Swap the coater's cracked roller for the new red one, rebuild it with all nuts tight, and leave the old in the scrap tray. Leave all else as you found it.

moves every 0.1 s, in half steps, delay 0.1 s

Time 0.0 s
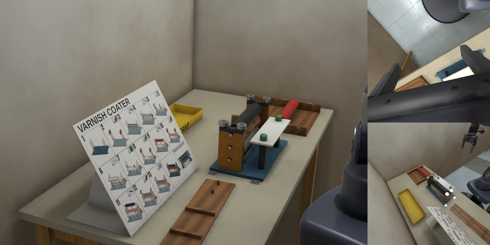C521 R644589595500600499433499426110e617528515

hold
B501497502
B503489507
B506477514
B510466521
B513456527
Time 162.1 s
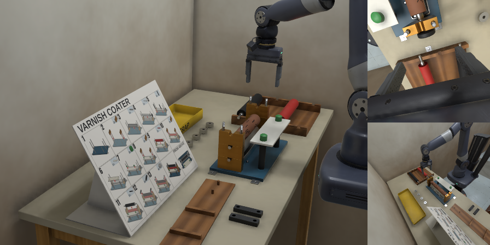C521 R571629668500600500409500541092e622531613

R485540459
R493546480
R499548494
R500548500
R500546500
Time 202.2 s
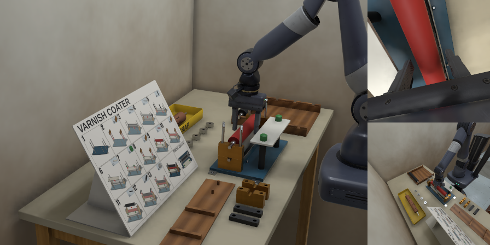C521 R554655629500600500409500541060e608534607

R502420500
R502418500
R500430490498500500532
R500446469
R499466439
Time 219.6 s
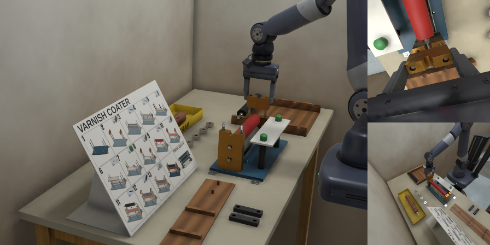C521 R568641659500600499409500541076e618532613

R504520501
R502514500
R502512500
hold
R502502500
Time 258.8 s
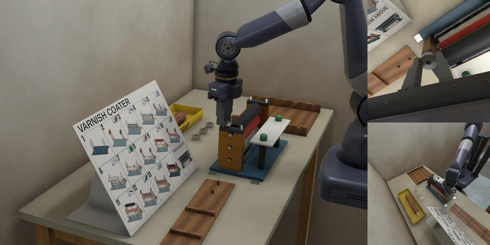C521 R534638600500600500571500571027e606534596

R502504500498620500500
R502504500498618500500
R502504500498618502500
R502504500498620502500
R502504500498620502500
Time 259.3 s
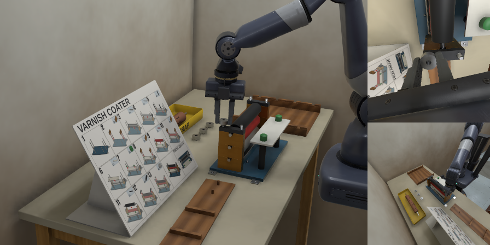C521 R534638600500600501591500458027e606534596

R502504500498620500500
R502504500498618500500
R502504500498620502500
R502504500498620502500
R502504500498618500500
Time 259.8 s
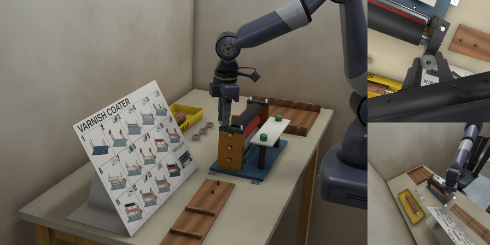C521 R534638600500600501514501401027e606534596

R502504500498620500500
R502504500498622502500
R502504500496620501500
R502504500496620501500
R502504500498618502500
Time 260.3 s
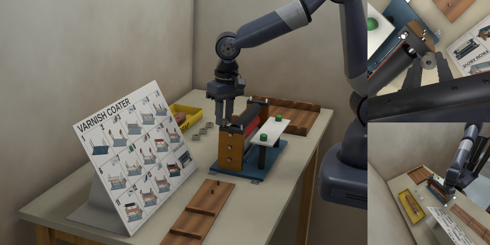C521 R534638600500600501417500444027e606534596

R502504500498618500500
R502504500498620502500
R502504500498622502500
R502504500498622502500
R502504500498622502500
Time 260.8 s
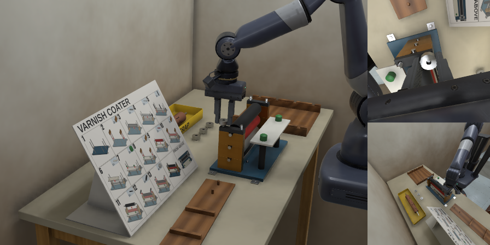C521 R534638600500600501412500548027e606534596

R502504500498620502500
R502504500498610500500
R502504500498572500500
hold
hold
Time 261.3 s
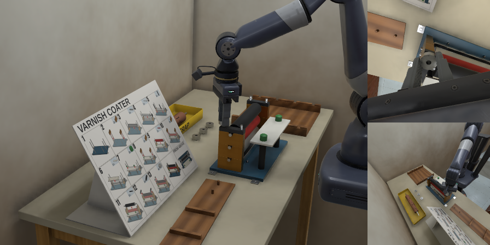C521 R534638600500600501480500598027e606534596

hold
R502502500498502500513
R502500500498492500500
R502498502500450500500
R502496502500406502500
R502498500500384502500
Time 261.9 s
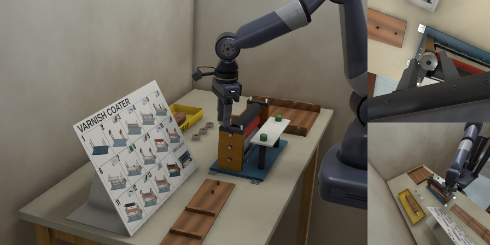C521 R534638600500600500465500594040e606534596

R502500500500382500500
R502500500502382500500
R502498500502380500500
R502498500500380500500
R500500500500380500500
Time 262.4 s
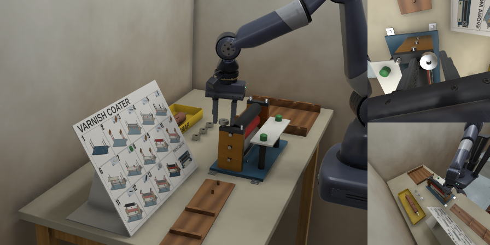C521 R534638600500600500401500511040e606534596

R500500502500380500500
R502498500502382502500
R502498500502380502500
R502498500502380500500
R502500502500380500500
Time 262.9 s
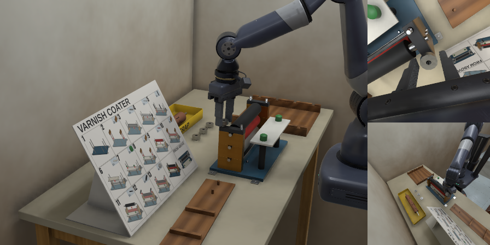C521 R534638600499600500447500415040e606534596

R502500500500382500500
R502500500502380500500
R502498500502378500500
R502498502502380500500
R502500502502380500500
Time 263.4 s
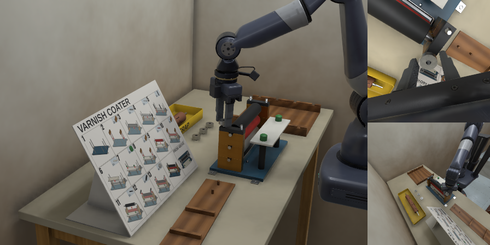C521 R534638600500600500563500422040e606534596

R502500500500380500500
R502500500500378500500
R502498500502378502500
R502498500502382502500
R502498500502380500500
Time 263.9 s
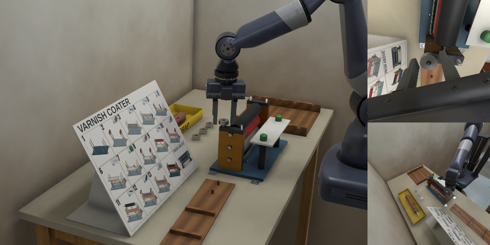C521 R534638600500600500599500511040e606534596

R502500502500388500460
R502500502500430500500
hold
R502498500
R502498500500508500500
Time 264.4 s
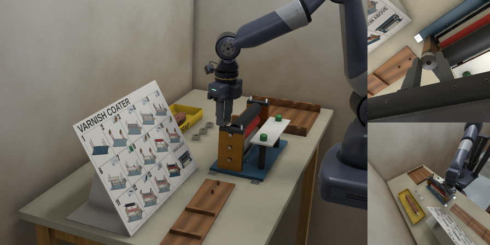C521 R534638600500600500564500577028e606534596

R502498500500550500500
R502498500500596500500
R502498500498616500500
R502498500498618500500
R502498500498620500500
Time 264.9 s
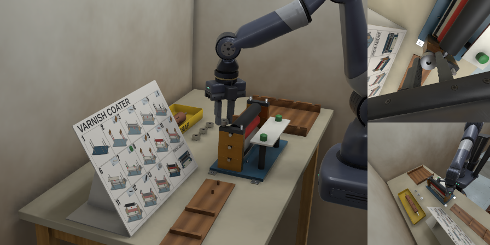C521 R534638600500600500596500529027e606534596

R502498500498620500500
R502498500498620500500
R502498500498622500500
R502498500498620502500
R502498500498620502500
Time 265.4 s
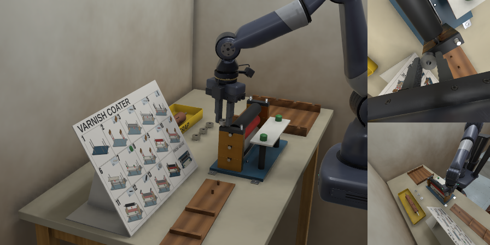C521 R534638600500600501567500426027e606534596

R502498500498622502500
R502498500498622502500
R502498500498618502500
R502498500498622502500
R502498500498620502500
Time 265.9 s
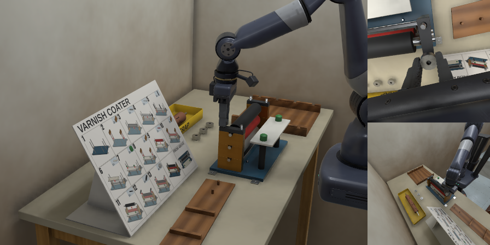C521 R534638600500600501453501412027e605534596

R502498500498620502500
R502498500498620502500
R502498500498620502500
R502498500498622502500
R502498500497620504500
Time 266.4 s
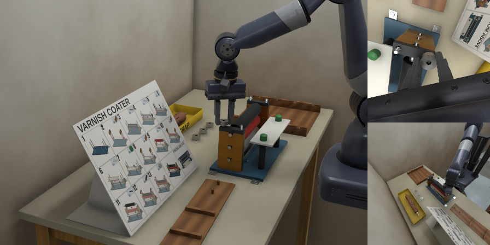C521 R534638600501600501400501494027e605534596

R502498500498622502500
R502498500498620502500
R502498500500618502500
R502498500498612500500
R502498500498570500500
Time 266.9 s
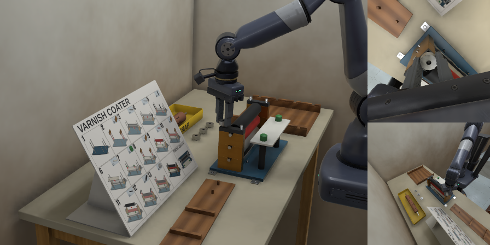C521 R534638600500600500460500592027e605534596

R502498500500526500500
hold
hold
R502498500500500502513
hold
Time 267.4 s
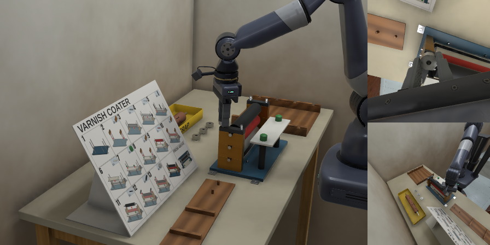C521 R534638600500600500480500598027e605534596

hold
hold
R502500502500492500500
R502500502500450500500
R502500500500406500500
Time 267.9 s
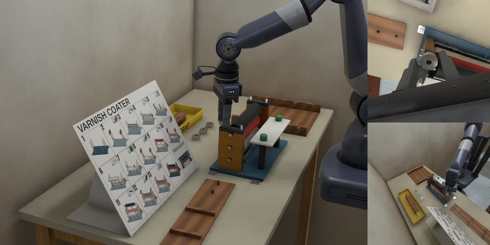C521 R534638600500600500478500598040e606534596

R502498500500386500500
R502498500502380500500
R502498502502380500500
R502500500502380500500
R502500500500378500500
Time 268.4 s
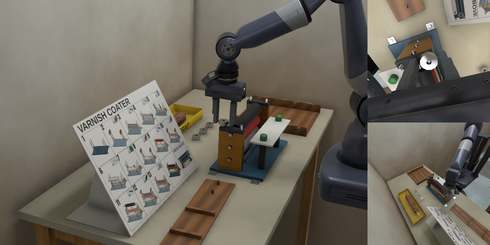C521 R534638600500600500406500534040e606534596

R502500500500378500500
R502498502500380500500
R502498502502380500500
R500498500502380502500
R500498500500380500500
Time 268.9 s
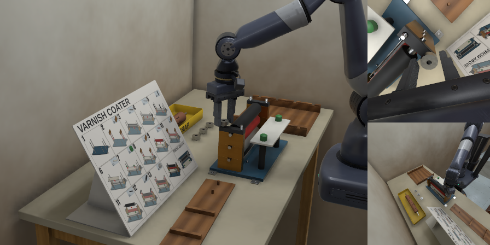C521 R534638601500600500438500422040e606534596

R502500500500380500500
R502500500500382500500
R502498500502380500500
R502498502502380500500
R502500500502380502500
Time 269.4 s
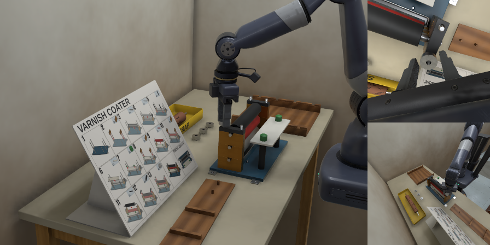C521 R534638600500600500533500406040e605534596

R502500500500378502500
R502498500500380500500
R502498502502380500500
R502500502502378500500
R502500500502380500500
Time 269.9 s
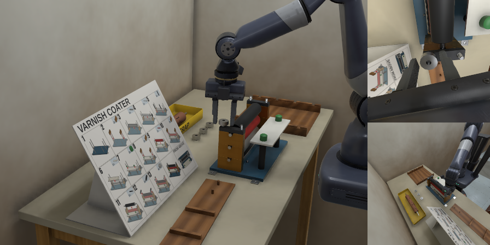C521 R534638600500600500599500489040e606534596

R502498500502380500500
R502498500500388500460
R502498500500430500500
hold
hold
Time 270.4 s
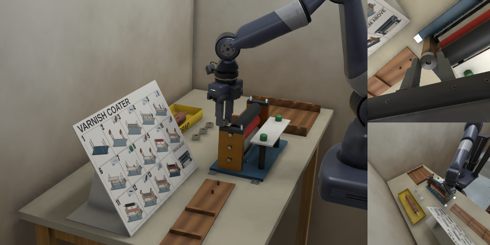C521 R534638600500600500565500576029e605534596

R502498502500508502500
R502498502500550502500
R502500500498596500500
R502500500498618500500
R502500500498618500500
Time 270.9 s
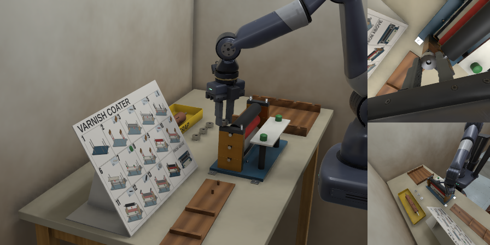C521 R534638600500600500592500539027e606534596

R502500500498618500500
R502500500498620500500
R502500500498620502500
R502500500498622502500
R502500500498622502500
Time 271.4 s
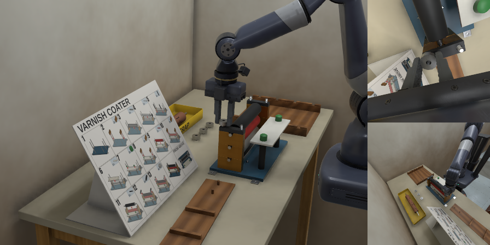C521 R534638600500600501583500444027e605534596

R502500500498620502500
R502500500498620502500
R502500500498620502500
R502500500498620502500
R502500500498618502500
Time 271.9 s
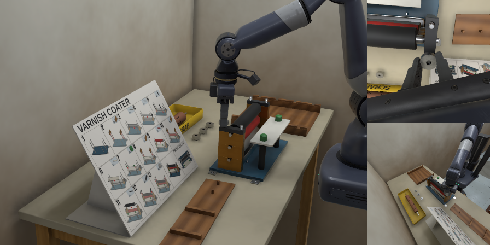C521 R534638600500600501473501404027e605534596

R502500500496618501500
R502500500496622501500
R502500500498620502500
R502500500498620502500
R502500500498620502500
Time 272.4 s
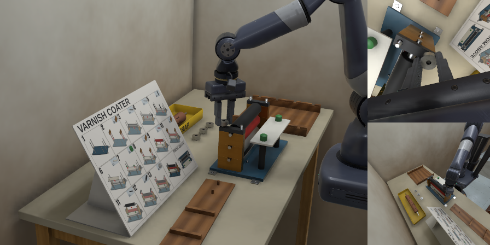C521 R534638600500600501404501471027e605534596

R502500500498620502500
R502500500498622502500
R502500500498620502500
R502500500498620502500
R502500500498612500500
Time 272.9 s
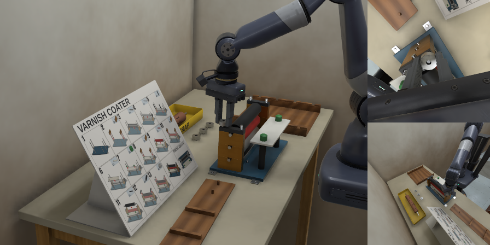C521 R534639600500600500433500574027e605534596

R502500500498570500500
hold
hold
hold
R502498500498500500513
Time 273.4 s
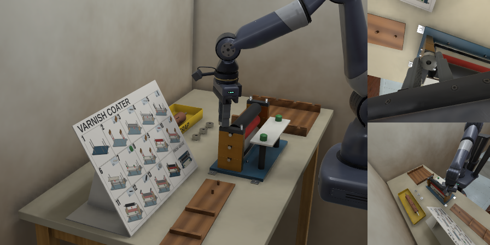C521 R534639600500600500480500598027e605534596

hold
hold
hold
R502500502500474500500
R502500502502426502500
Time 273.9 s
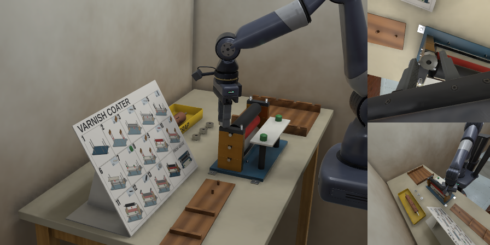C521 R534638600500600500478500598040e605534596

R500500500502392502500
R502498500500380500500
R502498500500380500500
R502498500502380500500
R502500500502380500500
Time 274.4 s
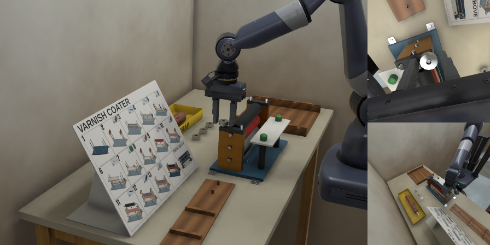C521 R534639600500600500406500533040e605534596

R502500500500380500500
R502498502500382500500
R502498502500380500500
R500500500502378500500
R500500500502378500500
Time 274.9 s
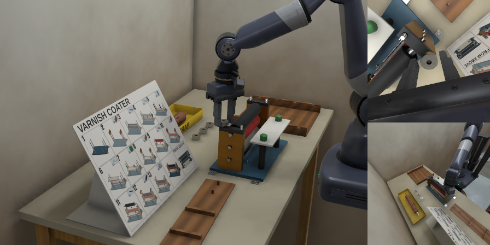C521 R534639600500600500429500429040e605534596

R502498500500380500500
R502498502500380500500
R502498502500382502500
R502500500502378502500
R502500500502380500500
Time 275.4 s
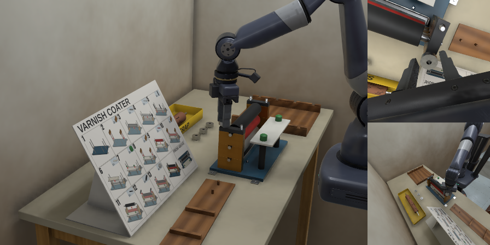C521 R534639600500600500543500410040e606534596

R502498500502380500500
R502498500500382500500
R502500500500380500500
R502500502502378500500
R502498502502380502500
